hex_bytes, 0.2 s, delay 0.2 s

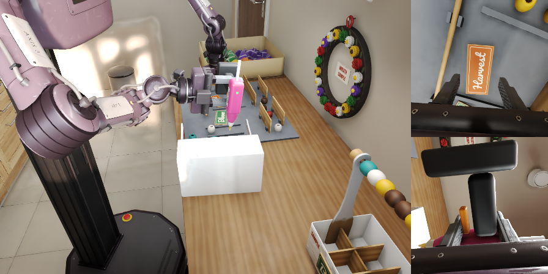R 64 356 711, 97 15 17, 15 -99 1, 50. L 24 596 1200, 1 100 0, 93 -1 37, 64. Base. Camera 656, -3 57 82, 100 5 0

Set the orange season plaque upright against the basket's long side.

80080080080080080090F80D7F48B38008008006A8800800800
